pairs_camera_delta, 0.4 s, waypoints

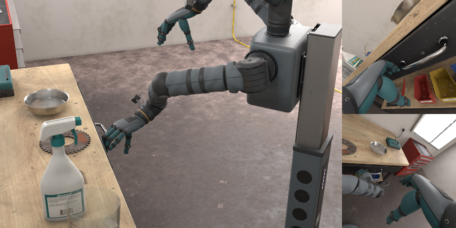R 17 -231 1878, 0 89 46, -89 -21 41, 96, tips 15 -12 123, 21 106 124, 4 106 125, -13 107 122, -28 104 102. L -194 120 1957, -33 93 17, 73 14 67, 88, tips 15 5 124, 20 -95 126, 3 -101 125, -13 -99 121, -28 -98 106. Camera 1041, 0 -89 -46

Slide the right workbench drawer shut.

R: position x=+0 y=+1 z=+0 | L: position x=-58 y=+10 z=-12 rotation rx=-0.5 ry=-4.5 rz=+0.5 grip=+5 thumb thumb_x=+0 thumb_y=+1 thumb_z=+0 index index_x=+1 index_y=-7 index_z=-2 middle middle_x=+1 middle_y=-2 middle_z=+0 ring ring_x=-1 ring_y=-1 ring_z=+0 little little_x=+0 little_y=-2 little_z=+0
